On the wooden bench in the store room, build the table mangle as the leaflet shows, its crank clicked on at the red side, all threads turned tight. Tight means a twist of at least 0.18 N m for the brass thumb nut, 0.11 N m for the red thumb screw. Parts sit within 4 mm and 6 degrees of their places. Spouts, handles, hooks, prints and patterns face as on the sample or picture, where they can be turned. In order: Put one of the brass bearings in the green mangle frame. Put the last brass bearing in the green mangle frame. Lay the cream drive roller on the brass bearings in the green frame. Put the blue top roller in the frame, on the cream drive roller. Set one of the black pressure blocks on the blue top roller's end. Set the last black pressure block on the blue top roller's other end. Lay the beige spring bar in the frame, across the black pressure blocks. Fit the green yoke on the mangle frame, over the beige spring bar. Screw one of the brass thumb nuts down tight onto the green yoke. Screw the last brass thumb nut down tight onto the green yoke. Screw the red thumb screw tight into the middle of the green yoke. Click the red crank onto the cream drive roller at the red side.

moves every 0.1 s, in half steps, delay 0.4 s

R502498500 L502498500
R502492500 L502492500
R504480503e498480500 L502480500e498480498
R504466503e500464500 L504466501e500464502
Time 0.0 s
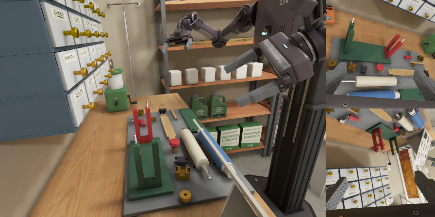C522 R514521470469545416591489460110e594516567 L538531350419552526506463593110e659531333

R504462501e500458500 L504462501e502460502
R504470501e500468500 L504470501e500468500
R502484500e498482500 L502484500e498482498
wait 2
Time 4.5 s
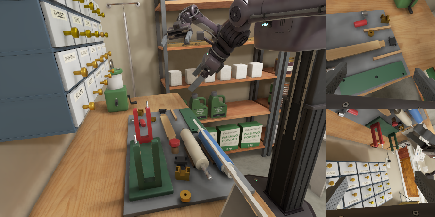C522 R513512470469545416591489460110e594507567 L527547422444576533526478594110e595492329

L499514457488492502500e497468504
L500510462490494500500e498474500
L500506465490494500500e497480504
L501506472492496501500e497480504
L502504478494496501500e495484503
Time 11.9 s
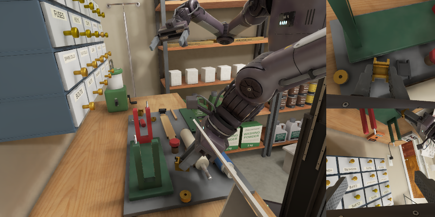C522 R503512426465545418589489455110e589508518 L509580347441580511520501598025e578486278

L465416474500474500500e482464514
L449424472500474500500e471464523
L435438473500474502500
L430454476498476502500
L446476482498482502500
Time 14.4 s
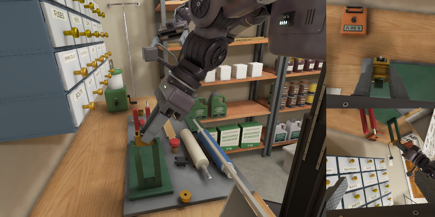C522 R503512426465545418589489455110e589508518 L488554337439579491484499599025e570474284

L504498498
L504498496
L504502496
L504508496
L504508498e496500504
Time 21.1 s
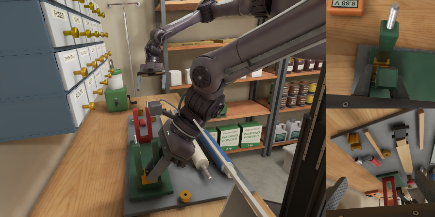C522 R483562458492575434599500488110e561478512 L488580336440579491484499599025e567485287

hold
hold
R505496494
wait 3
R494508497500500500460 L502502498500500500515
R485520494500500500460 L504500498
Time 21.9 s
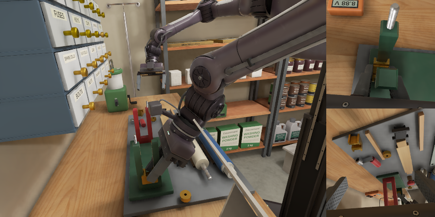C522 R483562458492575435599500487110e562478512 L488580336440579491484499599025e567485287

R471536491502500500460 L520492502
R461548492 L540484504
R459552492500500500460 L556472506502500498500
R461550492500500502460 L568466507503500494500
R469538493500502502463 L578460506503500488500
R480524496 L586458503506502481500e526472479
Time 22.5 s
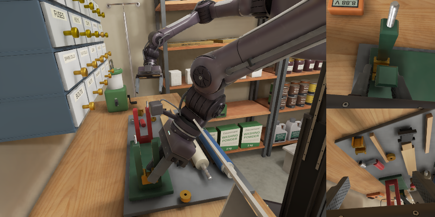C522 R479567457492575435599500487095e557479509 L490580337440580491484500599036e568485286

R492510497 L592452502509502473500e525466476
R500500498502500500500 L593452500509502469500e524466480
L575462498507502473500e522476486
L553474498504500480500
L526486499503500490500
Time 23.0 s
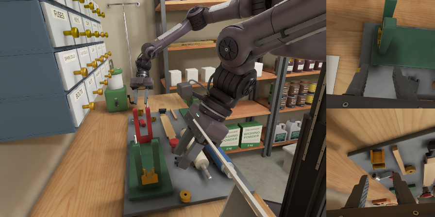C522 R469579456492575434599500487033e546487499 L509570339447585494485497599040e575480279

hold
hold
hold
hold
hold
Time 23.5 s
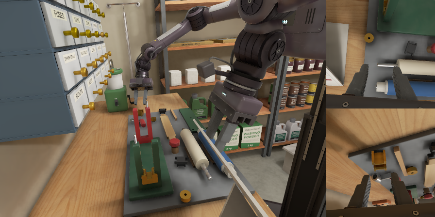C522 R468579456492576435599500487033e546487498 L526562339465594500485495599040e582475275

R504498500
hold
R504498500
hold
hold
hold
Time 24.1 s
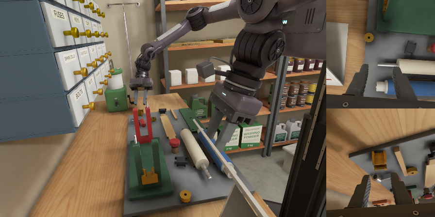C522 R468579456492576435599500487033e546487498 L526562339465594500485495599040e581475275

R503510494
R501526488
R500534484
R502536484
R501530486
R503520492
R503508494
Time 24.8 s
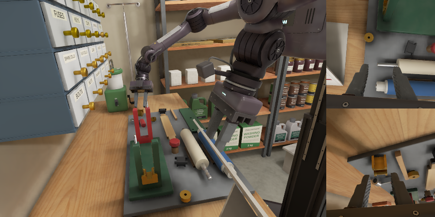C522 R468584454492576435599500487033e544490495 L526562339465594500485495599040e581475275

R504502498
hold
R504498500500500500467
hold
hold
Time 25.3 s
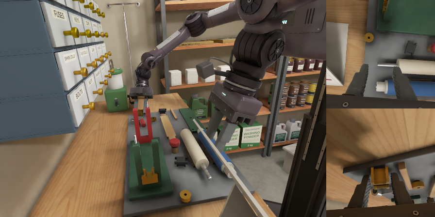C522 R468590452492576435599500487033e543493493 L526562339465594500485495599040e581475275

R502498498
hold
hold
R504494498
R504478496
R503460490502504500500
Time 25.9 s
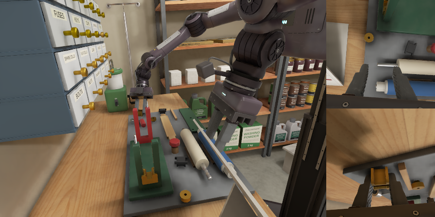C522 R468590452492576435599500487025e543493493 L526562339465594500485495599040e581475275

R507452471506516497500
R511454449509526495500
R513456437509532495500
R513458437509534495500
R513460437508534497500
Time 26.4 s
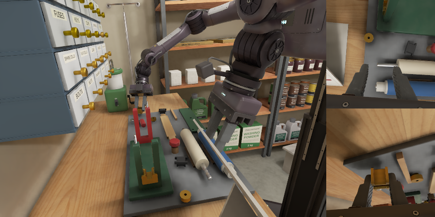C522 R468583449489577437598499482025e546489497 L526562339466594500486495599040e581475275

R513460437508534499500
R513462437506536499500
R513462437504536498500
R513460437504536500500
R513460437502536502500
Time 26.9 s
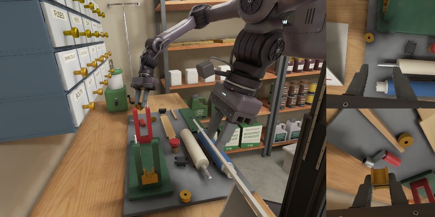C522 R471574434475582449589498454025e550485502 L526562338465594500485495599040e581475275

R513460437502536504500
R513460439502536504500
R513460437500536504500e461490448
R513460437497536506500e460488441
R513460439495536508500e463488436
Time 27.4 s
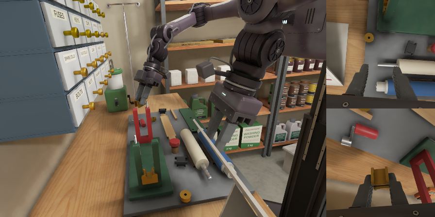C522 R474563416459584464567500426025e547483500 L526562338465594500485495599040e581475275

R513460439495536510500e464492426
R513458439495534510500
R512462443495532510500
R511480457495524508500
R507496475495516506500
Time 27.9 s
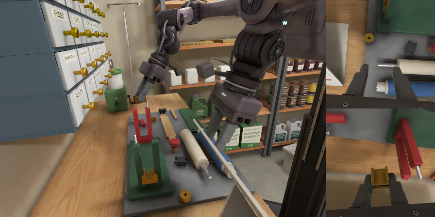C522 R477551397443580480535502406025e535480482 L526562338465594500485495599040e582475275

R505500490
hold
hold
hold
hold
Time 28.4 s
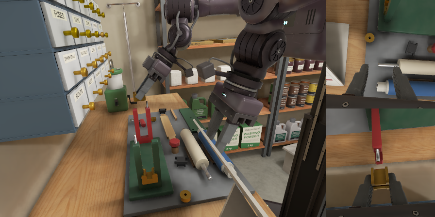C522 R479547386435575489516500401025e530480467 L526562338465594500485495599040e582475275

hold
R502500502
hold
hold
hold
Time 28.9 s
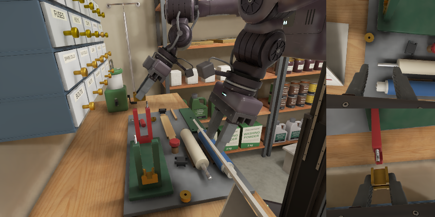C522 R479547387435576489516500401025e530480467 L526562338465594500486495599040e582475275

R504508504500502502500
R504518504
R504524502500500502500
R502524502
R502522502
R504516502
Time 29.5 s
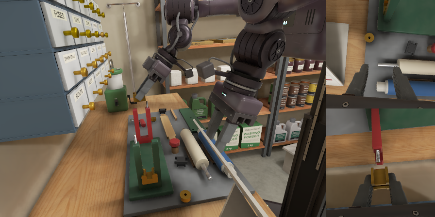C522 R479549387435575490515500401025e530481467 L526562338465594500485495599040e582475275

R504512502
R504510500
R502506500
hold
hold
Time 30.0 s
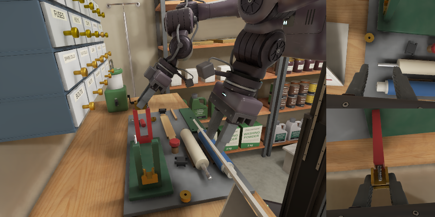C522 R479555387434575490516500401025e530484468 L526562338465594500485495599040e582475275

hold
hold
hold
R502496504
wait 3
R502514502
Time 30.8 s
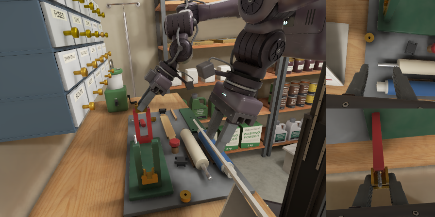C522 R479556387435575490516500401025e530485467 L526562338465594500485495599040e582475275

R502532502
R502546502
R502550502
R502554502
R502554502
R502550502
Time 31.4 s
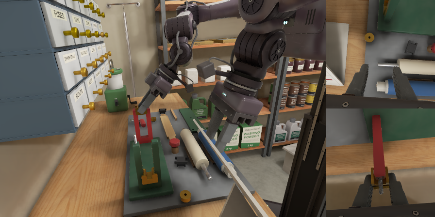C522 R479560387435575489516500401025e530486468 L526562338465594500485495599040e582475275

R502546502e500512484
R502534502
R502520502
hold
R502500502
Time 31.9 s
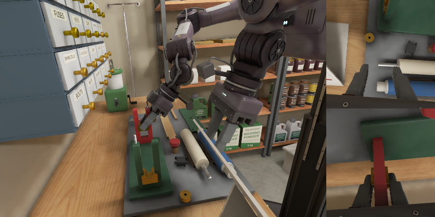C522 R479575387434575489516500401025e531493466 L526562338465594500485495599040e582475275

hold
hold
R502498502500500500515 L516498486498500500500
R506496503 L530498465494498499500
R520490504 L545498440492498499500
R540482506502498500500 L556498424490498497500
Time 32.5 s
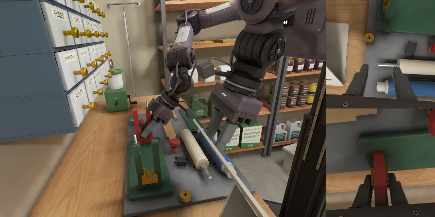C522 R479581387435575489516500401025e531494465 L526562338465594500485495599040e581475275

R551478508508492497500 L565498416490498497500
R554478506513486493500 L561498418490498499500
R544484503517480492500 L547500437492498499500
R530492501521476488509 L533500459494500497500
R520498502522474486500 L514500479
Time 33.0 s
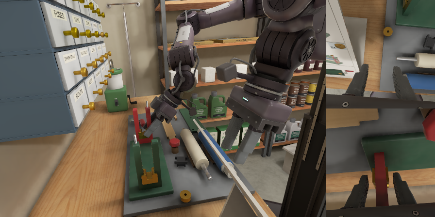C522 R484578388435575490517501401040e531493467 L537562323467594493484501599040e600476267

R516500502521472488500 L502498496498500500500
R516498500521472488500
R516498498519472488500
R514498498517472488500
R514500498518470486500
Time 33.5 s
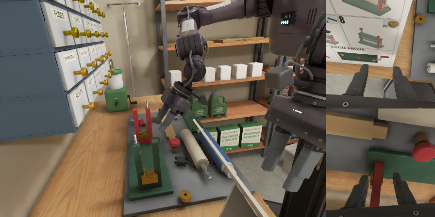C522 R493576388444582491536514408040e530490465 L546562310468594489484506598040e615479264

R512500497518470486500
R510500497515470488500
R512500497513470487500
R517500496513470487500
R517500494513468487500
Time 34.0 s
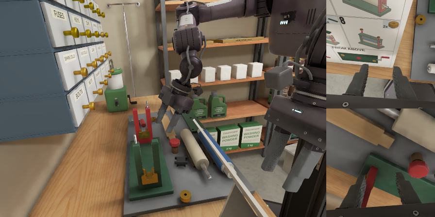C522 R497576387457590493562524426049e529486462 L546562310468594488483507598040e614479264

R519500492512468485500
R521500490512468485500
R524502486509468487500
R528502485509468487500
R530500483508468485500
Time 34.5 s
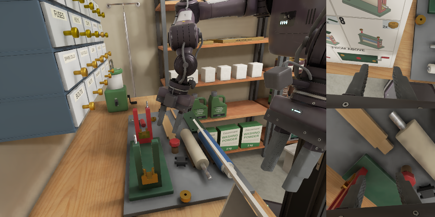C522 R500576385470595495584524452049e529483457 L546562310468594488483507598040e614478264

R534500480506468485500
R539500474505468487500
R546502469505468487500
R550502467503468486500e503494456
R543502472503476488500e505484456
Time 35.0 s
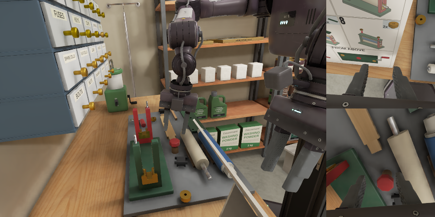C522 R508577380487599498598513486049e528482449 L546562310468594488483507598040e614478264

R532500481503484492500e502482464 L502498502
R517500490500492496500e502488478
Re501500492
R502498504
hold
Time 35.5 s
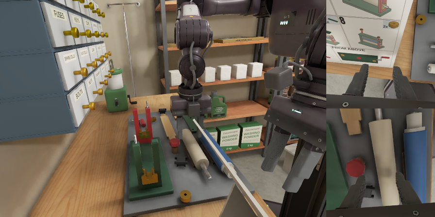C522 R519578372498600500599502512049e529480440 L546562310468594488483507598040e614479264

hold
hold
R502514500
R502530502
R502538504498498500500
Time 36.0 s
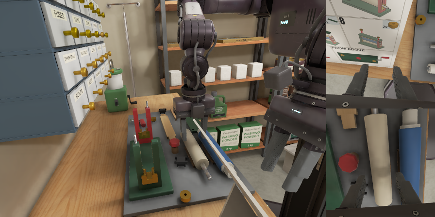C522 R520578371500600500599500515049e529479438 L546562310468594488483507598040e614478264

R502538504
R502532504
R502524502500500502500
hold
R502502500
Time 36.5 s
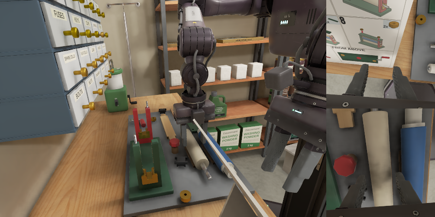C522 R521583371500600500599500516049e529482437 L546562310468594488483507598040e614478264

hold
R502498502500500500460
R502498504500500500460
R502498502500500500460
hold
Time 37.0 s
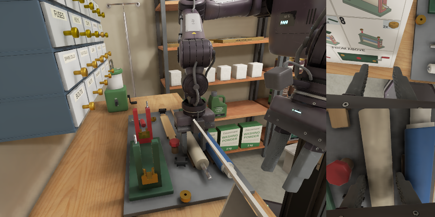C522 R521589371500600500599500516049e530485436 L546562310468594488483507598040e614478264

R502498502
R502498502500500500460
hold
hold
hold
hold
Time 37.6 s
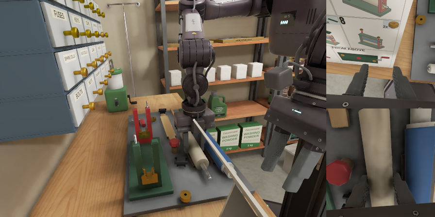C522 R521589371500600500599500516038e530485436 L546562310468594488483507598040e614478264

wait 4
R500480502500504500500
R498462502500508502500
R494460501500518502500
R492466501500530502500
R488472501500534504500
R486478501498536504500
R486482501498536502500
R488484501498536502500
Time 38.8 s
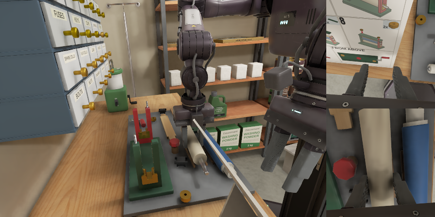C522 R519583371499600500600501505038e529482438 L546562310468594488483507598040e614478264

R488484501500534504500e501484490
R488484501500534504500e501478488
R488482499498534504500e501490494 Le494492501
R488482499498536504500e500500498 Le494486501
R488482501498536504500e500494496
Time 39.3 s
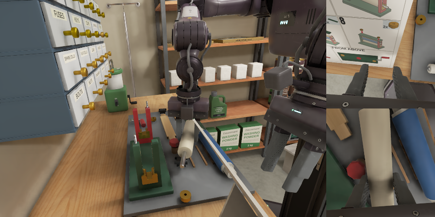C522 R515578370497600499596503474038e529482439 L546562310468594488483507598040e614478264

R488484501498534502500e501484492
R486482501496534502500e503488492
R486482499496536504500e500492498
R488484501496536504500e500494498
R488482501496534504500e503482488
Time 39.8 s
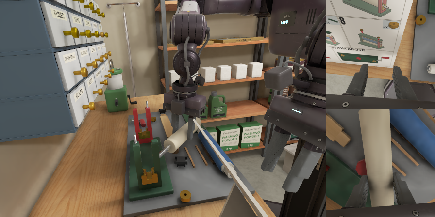C522 R511574369493600499582505443038e529479438 L546562310468594488483507598040e614478264

R490486501498534502500e503486488
R488482499496534502500
R488482501496536504500
R488484503496536504500e500496496
R486482501496534504500e503482492
